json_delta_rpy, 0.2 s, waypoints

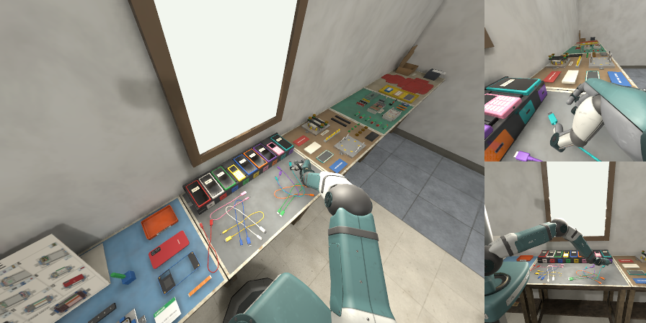R 629 527 53, 6 73 -68, 100 -7 1, 30, tips 16 15 111, 16 77 110, 6 43 74. Base. Head 52 50. Camera -13 234 825, 40 51 -77, 79 -62 0

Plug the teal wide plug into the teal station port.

{"arm": {"position": {"x": -11.6, "y": -18.0, "z": -26.5}, "rotation": {"roll": -1.8, "pitch": -0.2, "yaw": 0.5}, "grip": 0.20, "thumb": {"thumb_x": 0.9, "thumb_y": 7.5, "thumb_z": -4.2}, "index": {"index_x": 1.5, "index_y": -7.6, "index_z": -2.1}, "middle": {"middle_x": 0.0, "middle_y": 0.0, "middle_z": 0.1}}}
